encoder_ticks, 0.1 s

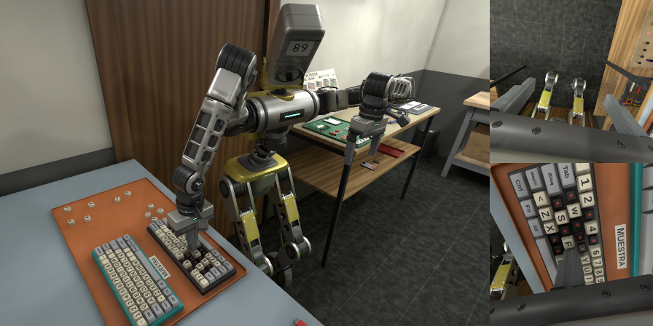R joints 142 18 133 116 35 30 -86, 274 -481 44, 0 -1 -100, 11 -99 1, 0. L joints 111 16 -84 91 -70 101 -102, 397 15 243, 0 0 -100, 0 -100 0, 110. Torso joints 379. Base. Camera 822 -720 619, -71 52 -47, 57 82 4
3662,2255,3561,3369,2448,2384,1075,0,3307,2230,1096,3083,1257,3198,890,110,379,0,0,2048

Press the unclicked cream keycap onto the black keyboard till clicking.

3675,2239,3549,3375,2443,2401,1079,0,3309,2231,1098,3083,1259,3200,890,110,379,0,0,2048
